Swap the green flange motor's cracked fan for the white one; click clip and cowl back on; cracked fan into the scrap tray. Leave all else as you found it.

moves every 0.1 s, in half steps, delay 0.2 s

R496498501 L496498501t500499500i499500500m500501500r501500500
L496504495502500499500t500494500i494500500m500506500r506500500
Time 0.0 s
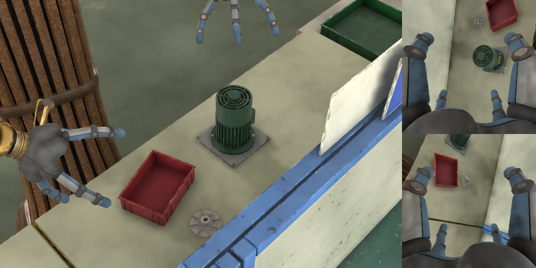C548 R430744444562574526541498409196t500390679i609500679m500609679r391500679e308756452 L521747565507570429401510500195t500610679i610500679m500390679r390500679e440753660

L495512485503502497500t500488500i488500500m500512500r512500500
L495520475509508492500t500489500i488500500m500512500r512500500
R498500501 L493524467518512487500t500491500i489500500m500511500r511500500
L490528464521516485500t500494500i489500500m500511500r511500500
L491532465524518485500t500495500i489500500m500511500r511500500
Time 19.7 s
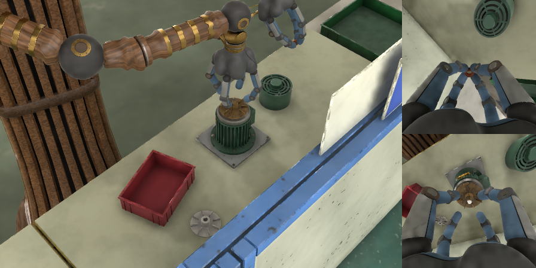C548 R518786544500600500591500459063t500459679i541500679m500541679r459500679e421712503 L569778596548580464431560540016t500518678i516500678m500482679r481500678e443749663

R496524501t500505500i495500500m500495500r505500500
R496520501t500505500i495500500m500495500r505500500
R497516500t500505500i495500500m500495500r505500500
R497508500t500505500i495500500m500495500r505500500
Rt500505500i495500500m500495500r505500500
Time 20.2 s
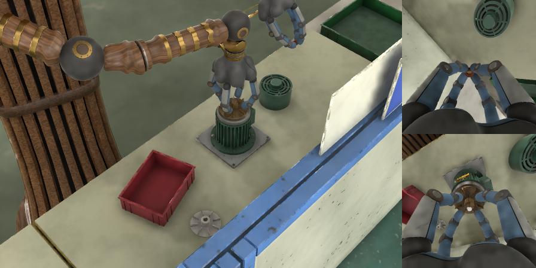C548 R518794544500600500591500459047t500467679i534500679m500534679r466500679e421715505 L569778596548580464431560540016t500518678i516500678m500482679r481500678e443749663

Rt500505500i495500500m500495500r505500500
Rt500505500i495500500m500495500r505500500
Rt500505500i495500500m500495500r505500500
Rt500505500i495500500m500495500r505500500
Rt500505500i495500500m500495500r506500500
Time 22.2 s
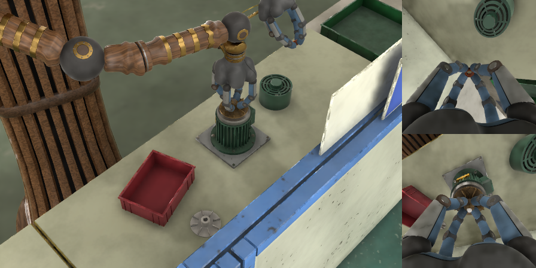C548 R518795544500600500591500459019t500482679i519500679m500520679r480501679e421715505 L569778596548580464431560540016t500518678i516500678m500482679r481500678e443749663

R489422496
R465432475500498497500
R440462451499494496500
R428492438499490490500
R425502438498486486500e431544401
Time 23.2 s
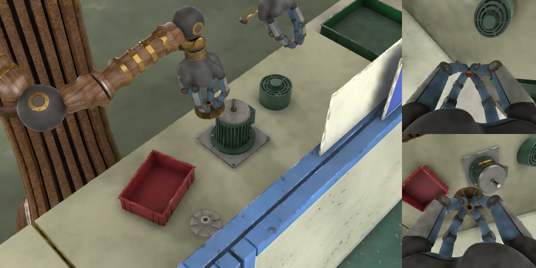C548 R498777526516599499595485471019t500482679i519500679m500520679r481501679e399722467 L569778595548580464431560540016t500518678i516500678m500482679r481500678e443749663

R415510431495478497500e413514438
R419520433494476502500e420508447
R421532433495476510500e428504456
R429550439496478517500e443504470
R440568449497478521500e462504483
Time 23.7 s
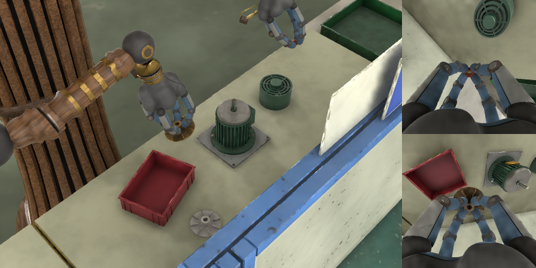C548 R474779505526596498596474496019t500482679i519500679m500520679r481501679e372728446 L569778596548580464431560540016t500518678i516500678m500482679r481500678e443749663

R453584461497476524500e483506496
R468594472498478525500e507508508
R481600484500482524500e518516518
R491602492499486517500i463501473m501462473r538498473e519524526
R493600498499492508500e512530526
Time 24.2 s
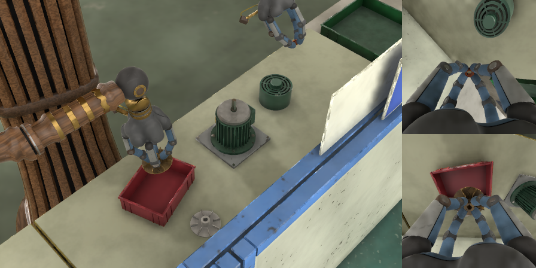C548 R460796493511599499598489516019t500482679i519500679m500520679r481501679e362730442 L569778596548580464431560540016t500518678i516500678m500482679r481500678e443749663

R496594501500498503500e505532525
R496574501e503530521
R496550501e500520516
R498530501e502512511
R498522501e502510509 Li465501475m499538473
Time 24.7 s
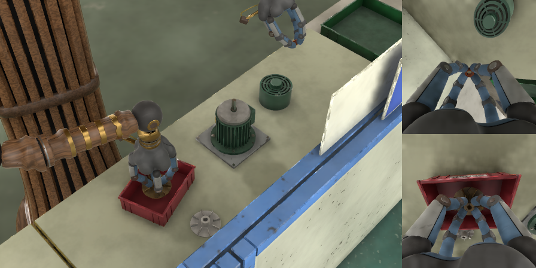C548 R458825491499600500597501525019t500482679i519501679m500520679r481501679e365737449 L569778596548580464431560540016t500518678i516500678m500482679r481500678e443749663

R497512503e502506506
R496504501e503502503
Re504500502
hold
Rt500525484i464500475m501464475r536498475
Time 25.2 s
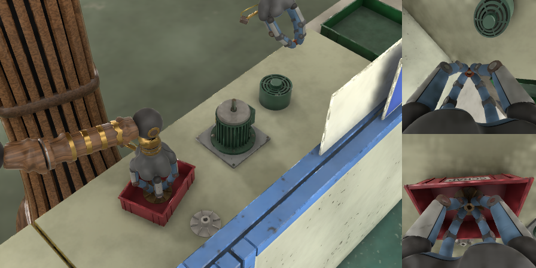C548 R458831491500600500597500524019t500482679i519501679m500520679r481501679e365740450 L569778596548580464431560540016t500518678i516500678m500482679r481500678e443749663

R498506501t500513493i481500490m501481490r519499490
Rt500499500i499500500m500499500r501500500
Ri501500500m500501500r499500500
Rt500499500i501500500m500502500r499500500
Rt500499499i502500499m500502499r498500499
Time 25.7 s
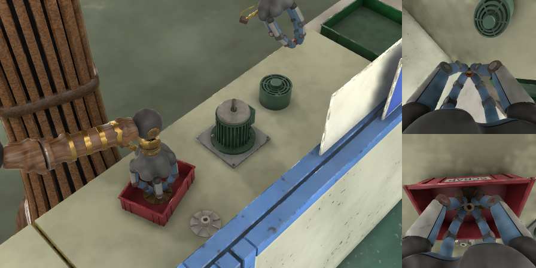C548 R458831491500600500597500524023t500480680i521500680m500522680r479501680e365740450 L569778596548580464431560540016t500518678i516500678m500482679r481500678e443749663

Rt500497499i503500499m500503499r497500499
Rt500491500i508500500m500508500r491500500
Rt500490500i509500500m500509500r491499500
Rt500493500i509500500r491499500
Rt500499500i503500500m500501500r497499500
R497490500t500502500i499500500m500498500r501500500
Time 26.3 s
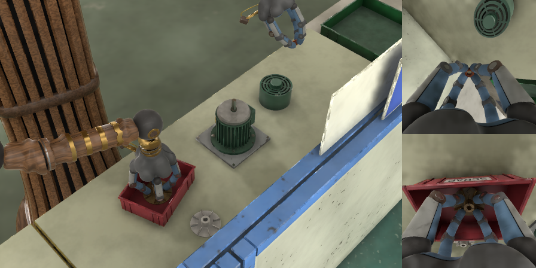C548 R458832491500600500597500524040t500470679i528500678m500530678r471500679e365740451 L569778596548580464431560540016t500518678i516500678m500482679r481500678e443749663

R497476500
R498450501e504478486
R498426501t500498500i501500500m500501500r499500500e506466479
R508412493t500493500i507500500m500507500r493500500e513460478
R521412482t500487500i513500500m500513500r488500500e523458483
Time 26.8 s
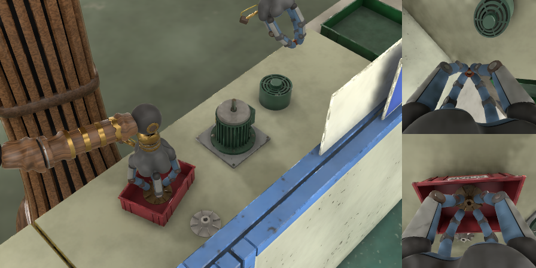C548 R458826491500600500597500524038t500472679i529500678m500529678r471500679e364738449 L569778596548580464431560540016t500518678i516500678m500482679r481500678e443749663

R544434465t500488500i512500500m500512500r488500500e534460494
R568466447m500508501e549464508
R579490438e557470517
R582500435e561474525
R579510438e561478532
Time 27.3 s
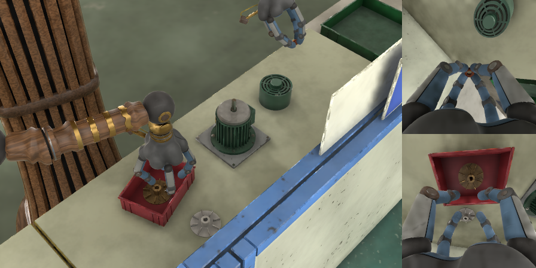C548 R470808482499600500597501524065t500457679i542500678m500542679r458500678e371727446 L569778596548580464431560540016t500518678i516500678m500482679r481500678e443749663

R575518441e561482540
R565534447e559492547
R552548456e554500551
R533550471
R515542487
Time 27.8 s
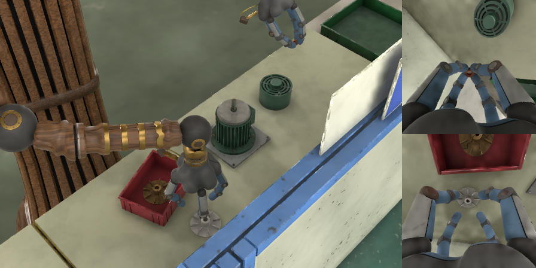C548 R491814466499600501597501524066t500457679i542500678m500542679r458500679e388722455 L569778596548580464431560540016t500518678i516500678m500482679r481500678e443749663

R502526496
hold
hold
R497500500
hold
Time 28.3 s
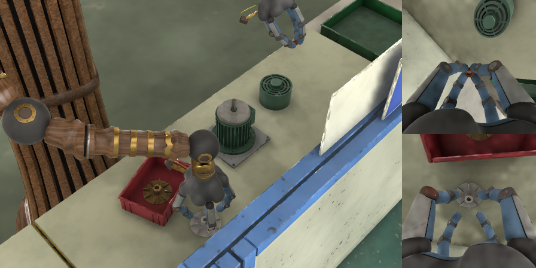C548 R495821463500600500597500524066t500457679i542500678m500542679r458500679e394724462 L569778596548580464431560540016t500518678i516500678m500482679r481500678e443749663

hold
hold
R497504503500490500500
R497512503500482500500 Lt499474483i466500475m500537473r537499473
R497516503500476500500
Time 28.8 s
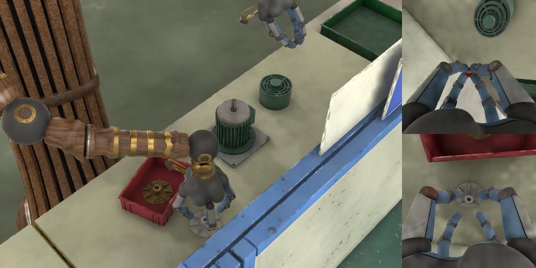C548 R495822463500600500597500525066t500457679i542500678m500542679r458500679e394724462 L569778596548580464431560540016t500518678i516500678m500482679r481500678e443749663

R497514500500470500500t500502500i498500500m500497499r502500500
R497514500499468498500t500504500i496500500m500494499r504500500
R498514501499470498500t500504501m500495500
R496516501500474500500t500504500i496500500m500496500r504500500
R496518501500478500500t500505500i496500500m500496500r504500500
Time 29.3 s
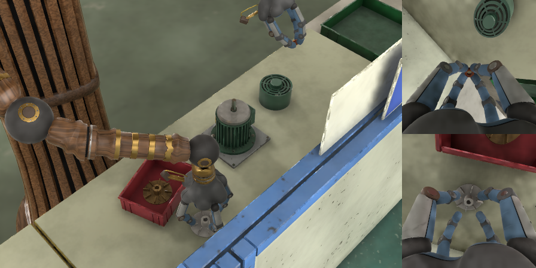C548 R495827463500600500587500550059t500460679i540500678m500539678r460500679e394725464 L569778596548580464431560540016t500518678i516500678m500482679r481500678e443749663

R497520503t500506499m500495500r504500500
R498518501t500505500i496500500r504500500
R496510501t500505500i496500500m500496500r504500500
Rt500504500i496500500m500495500r504500500
Rt500505500i496500500m500495500r504500500
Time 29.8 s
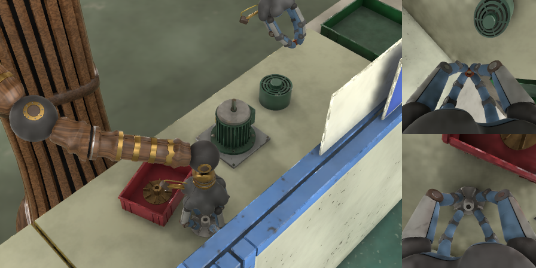C548 R495832463500600500580500560047t500467678i535500678m500533679r465500679e396727467 L569778596548580464431560540016t500518678i516500678m500482679r481500678e443749663

Rt500504500i496500500m500495500r504500500
R498496501t500504500i496500500m500495500r504500500
Rt500505500i496500500m500495500r505500500
Ri496500500m500495500r505500500
Rt500505500i496500500m500495500r505500500
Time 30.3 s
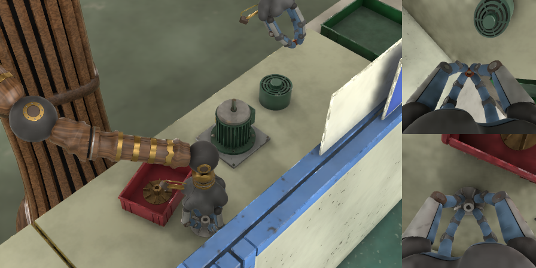C548 R495832463500600500580500560032t500474679i529500679m500526679r471500679e396727467 L569778596548580464431560540016t500518678i516500678m500482679r481500678e443749663

Rt500505500i496500500m500495500r505500500
Rt500505500i496500500m500494500r505500500
Rt500499500i496500500m500499499r505500500
Rt500499499i495500500r502500500
Ri495500500r500500499
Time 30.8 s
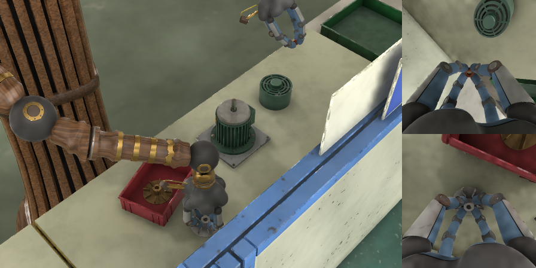C548 R495832463500600500580500560023t500479680i523500679m500521680r478500679e396727467 L569778596548580464431560540016t500518678i516500678m500482679r481500678e443749663

Rt500502499i499500500m500497499r503500499
Rt500512494i486500491m500483491r517500491
Rt500520490i476500484m500472484r528500484
R496496501t500519489i474500483m500472482r528500482
R496482501m499473483r528500483e503486495
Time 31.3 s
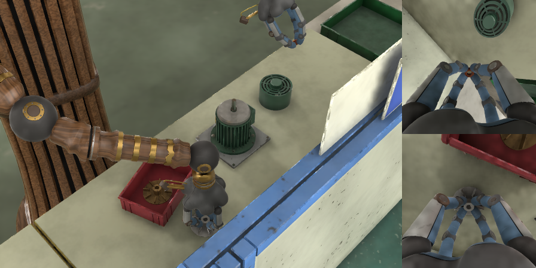C548 R495832463500600500580500560021t500480678i520500678m500520679r480500679e396727467 L569778596548580464431560540016t500518678i516500678m500482679r481500678e443749663

R498464501502498499500i476499485e500480484
R500436506500494497500t500519489i474499484m499471482r529500482e488476471
R498416510499488496500e482470460
R500414516498478491500e475470458
R501430523498468486500t500522487i471500481m499468479r532500479e475478461
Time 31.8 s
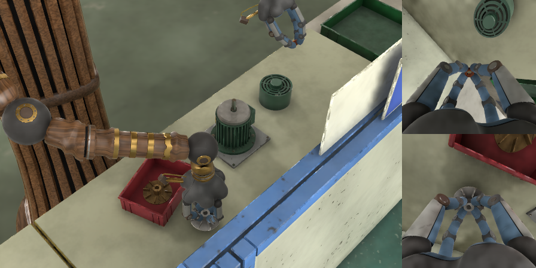C548 R495825464501600500579500562020t500481678i519500678m501520678r480500678e394724462 L569778596548580464431560540016t500518678i516500678m500482679r481500678e443749663

R503444529495466485500t500524485i467500478m499465476r535500476
R505452530495466485500t500525484i466500476m499463474r537499474
R506458534494464487500
R507462536492466488500
R508466543492466488500
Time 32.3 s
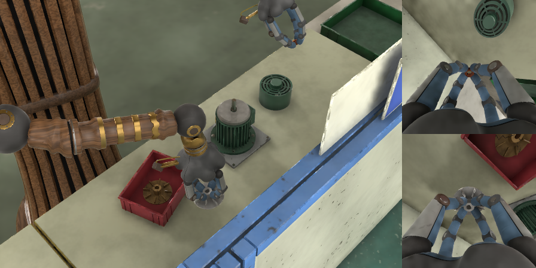C548 R497805471515599498556494583019t500481678i519500677m501519678r481500678e386718451 L569778596548580464431560540016t500518678i516500678m500482679r481500678e443749663

R508468543492464488500 Lt499474483i466499475m499537473r537501473
R508472546491464489500e509482498
R510474549491466492500
R512476551489466493500
R510480552489464496500
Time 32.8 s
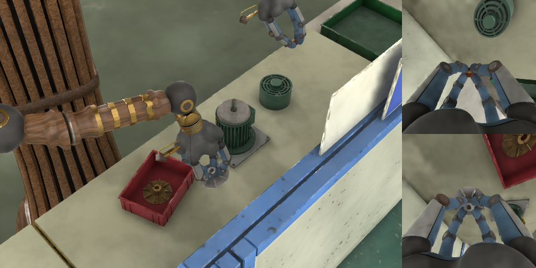C548 R500797482526596496524497597019t500481678i519500677m501519678r481500678e384715448 L569778596548580464431560540016t500518678i516500678m500482679r481501678e443749663

R512478553489464496500
R512478553490464498500
R513478552490464501500
R513476552490464503500e539468524
R513476552488464505500 Lt499474483r537499473
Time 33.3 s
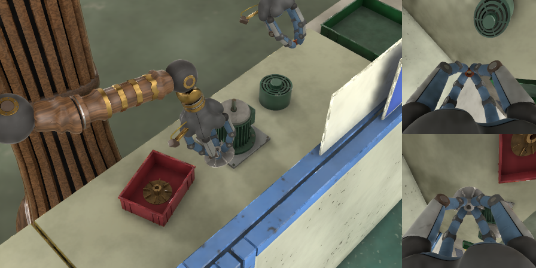C548 R504791496530595496490507599019t500481678i519500677m501519678r481500678e390710451 L569778596548580464431560540016t500518678i516500678m499482679r481501678e443749663

R513478552490464506500i467501477m498463474
R512478553491464508500
R512476551492466509500
R513478549493466511500
R512478551493464511500
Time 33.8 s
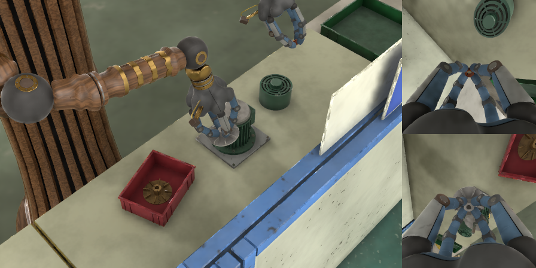C548 R508786511526597496456515589019t500481678i519500677m501519678r481500678e401702458 L569778596548580464431560540016t500517678i516500678m499482679r481500678e443749663

R512478551495466512500
R513478549496466514500e548474559
R512478548496466514500
R512478548496466514500 Lt499475483i466501476m501537474r537499473
R513480552497466515500t501525484i467501478
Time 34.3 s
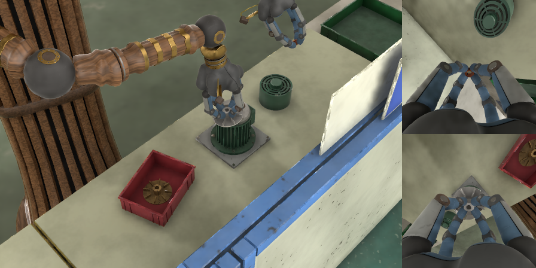C548 R512781523516599498430512571019t500481678i519500677m501519678r481500678e412696471 L569778596548580464431560540016t500517678i516500678m499482679r481500678e443749663

R514482556500468516500
R516500562500472513500
R518518564501480507500t501525484i468501478
R511528546500490503500t501525484
R501528523t501525483
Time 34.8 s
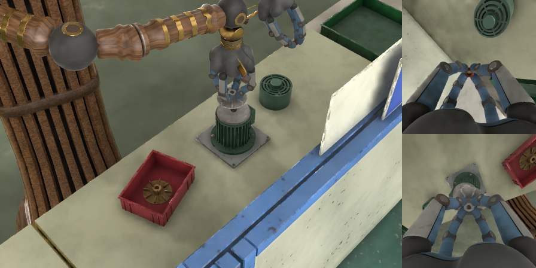C548 R517778540501600500410501544019t500481678i519500678m501519678r481500678e422693491 L569778596548580464431560540016t500517678i516500678m500482679r481500678e443749663

R498518507t501523485i471501481m497466477r534499477
R497504500t501518489i478501487m497473483r527499483
Rt501518489
Rt501518489 Lt499475483m499538473
Rt501518489
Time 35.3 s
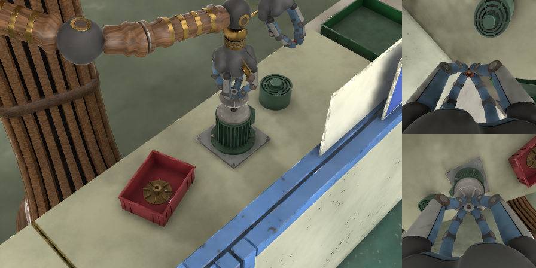C548 R518783544500600500409500542019t500481678i519501678m500520678r480500678e424697499 L569778596548580464431560540016t500517678i516500678m500482679r481500678e443749663

R497504503t501518489
R496512501500502500500t501518489e507502518
R496516501t501519489
R496514501t501519489
R496518501t501519489
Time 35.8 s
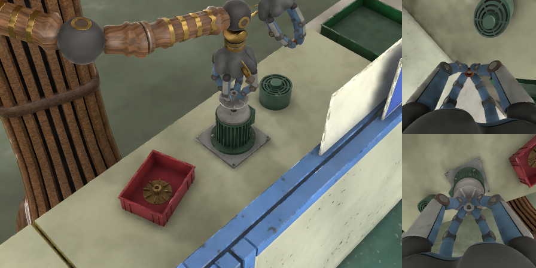C548 R518786544500600500409500542020t500481678i519500678m500520678r480500678e424697500 L569778596548580464431560540016t500517678i516500678m500482679r481500678e443750663

R496524501t501521487i475501484m498469479r531500479
R496528501t501523485i471501481m498466476r534500476
R494532502t501526483i468501478m498463473r537500473
R494534502t501526483
R494534502t501525483i468501479
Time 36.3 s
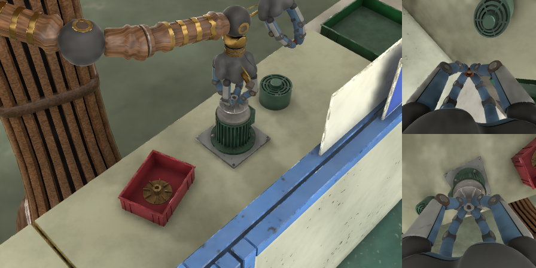C548 R518790544500600500409500542019t500481678i519501677m500519678r481500678e424699501 L569778596548580464431560540016t500517678i516500678m500482679r481500678e443749663

R494532502t501525483i469501479
R494526502t501525483
R494510502t500525484i466499476m500463474r536500474
R494502502
hold
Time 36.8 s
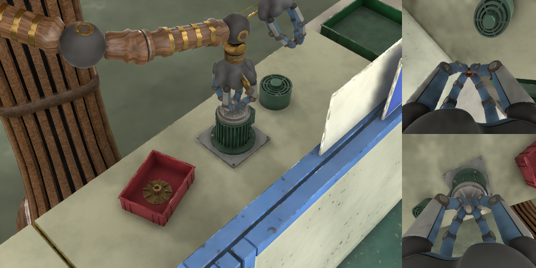C548 R518796544501600500409501543019t500481678i519501677m501519678r481500678e424703503 L568778596548580464431560540016t500517678i516500678m500482679r481500678e443749663

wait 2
Rt500519489i473500483m499471482r528500482 Lt499475483i466500475
Rt500507497i490500495m500490495r510500495 Lt499475484
Rt500499500i501500500m500501500r499500500
Ri501500500m500501500r499500500
Rt500498500i501500500m500501500r499500500
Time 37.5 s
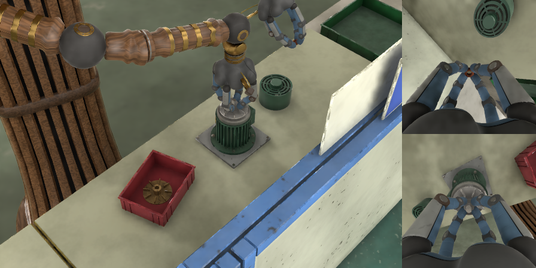C548 R518795544501600500409501543021t500480678i520500678m501520679r480500678e424703502 L569778596548580464431560540016t500517678i516500678m500482679r481500678e443749663

Ri502501500m500502500r498500500 Lt499475484
Rt500494500i506501500m500507500r494500500 Lt499475484
Rt500492500i508501501m499508500r492500500 Lt499475484i466500476m500538473
Rt500491500i509501501m499509500r491500500 Lt499475484
Rt500495501i509501503m499504501r496500501 Lt499475484
R496496501t500497501i511501502m499504501r496500501 L494496500t499475484
R496482501t500493501i516501502m499508501r492500501 L487496490t499475484
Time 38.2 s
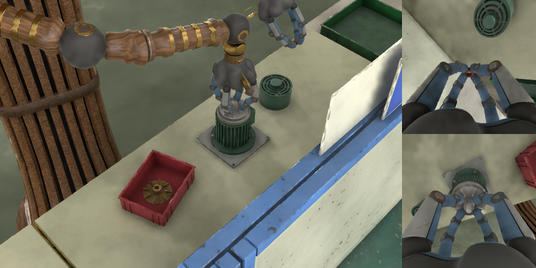C548 R518796544500600500409500542038t500471678i526499677m501528678r472500678e424703503 L569778596548580464431560540016t500517678i516500678m500482679r481500678e443750663

R496462501t500488500i519501500m500513500r487500500e507476502 L475498477501500502500t499475484
R495438497t500488500i511500500m500512500r487500500 L455498457508500509500t499475484
R491424492i503500500 L438496440514500517500t499475484
R471438475499500496500m500504500 L436496434515500521500t499475484
R452462457497500490500e470478410 L440496436515500521500t499475484
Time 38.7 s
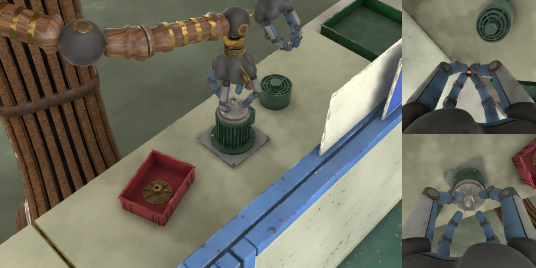C548 R518788544501600500409501542063t500458679i546500679m500541679r459500679e424698500 L563778590546582466429557541016t500517678i516500678m500482679r481500678e443750662

R442478444497500484500e457484395 L440496436515502521500t499475484
R435488443496500480500e449490394 L438496437517502523500t499475484
R432492442493500477500 L439498439517500523500t499475484
R427492436493500474500 L436498434518500524500t499475484
R420492429492500472500 L428496425519500528500t499475484
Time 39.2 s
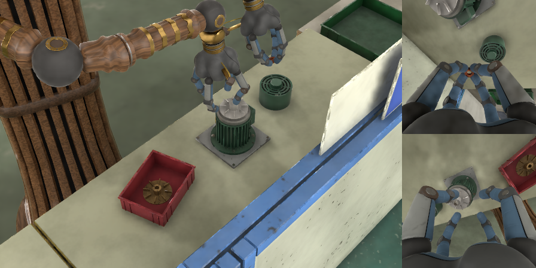C548 R507778532513599496410513542070t500455679i545500679m500545679r455500679e414692473 L546778573529593479420536548016t500517678i516500678m500482679r481500678e460747661

R416492424492500470500e407494401 L423498419520500530500t499475484
R415494423491500468500 L424500418521500527500t499475484e616472435
R414492424491500468500 L430510428514502520500t499475484e591472446
R415492425491500468500 L438524440508502512500t499475484e549502450
R419492430492500472500 L457532463502500506500t499475484
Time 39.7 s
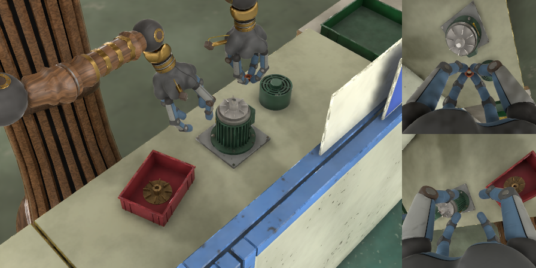C548 R489776514538592490417539541070t500455679i545500679m500545679r455500679e389691444 L529778555508600494415510551016t500517678i516500678m500482679r481500678e488744647

R426492435493500477500 L480530486t499475484
R443496449494500484500 L493520498t499475484
R464498467 L498508501t499475484
R481498484 Lt499475484
Lt499475483m500538472r537499472
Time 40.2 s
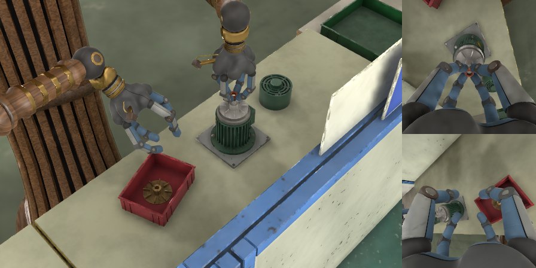C548 R469774494561577484431562537070t500455679i545500679m500545679r455500679e359694427 L518785544500600500415500552016t500517678i516500678m500482679r481500678e492746640

Lt499475483
R497500500 Lt499475484
Lt499475484m499538473r537500473
Lt499475484
L496500501t499475484
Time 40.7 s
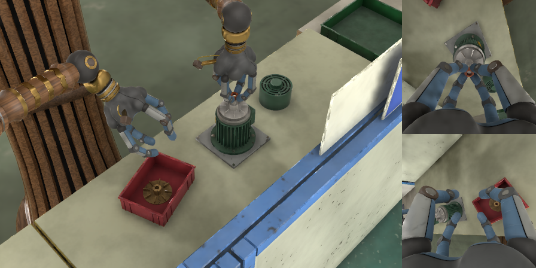C548 R466774491562577483432563537070t500455679i545500679m500545679r455500679e356694426 L518786544500600500415500552016t500517678i517500678m500482679r481500678e492746640

L497508500t499475484
L497516500t499475484
L496518501t499475484m499538472
L496516501t499475484
L497516503t499475483
